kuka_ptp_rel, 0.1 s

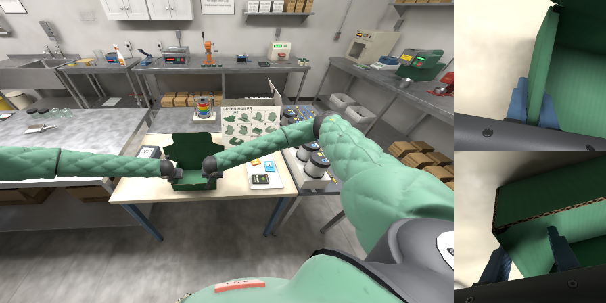R joints 76 37 -109 115 43 -72 -73, 674 -89 52, 37 -4 -93, 25 97 6, 44. L joints 86 35 -125 106 43 -49 -97, 754 117 25, 42 -9 -90, -23 -97 -1, 9. Torso joints 806. Base. Camera 141 -23 769, 69 -20 -69, -27 -96 0

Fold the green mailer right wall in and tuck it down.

R: PTP_REL {A1 -0.26, A2 -0.34, A3 -0.09, A4 -1.09, A5 0.56, A6 0.23, A7 -0.77}
R: GRIP(43.7)
L: PTP_REL {A1 0.01, A2 0.02, A3 0.01, A4 0.06, A5 -0.04, A6 -0.04, A7 0.04}
L: GRIP(7.0)
